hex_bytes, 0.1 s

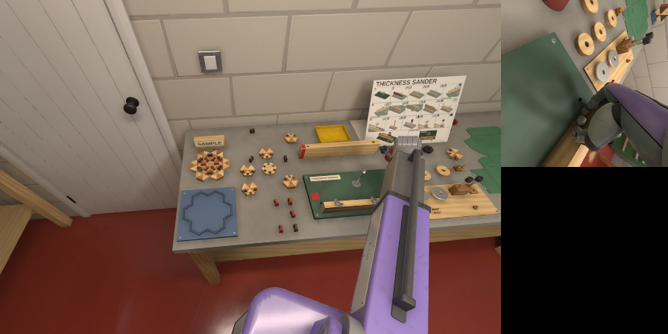R 546 783 449, -34 84 -42, 92 39 3, 12, tips 15 25 122, 15 70 123, 6 35 82, -8 29 73, -18 31 65. Base. Camera 831, 0 80 60, 100 0 0

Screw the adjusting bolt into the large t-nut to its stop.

800800800800800800E2380080080080080080080080080080280380D7FF80881A800800800
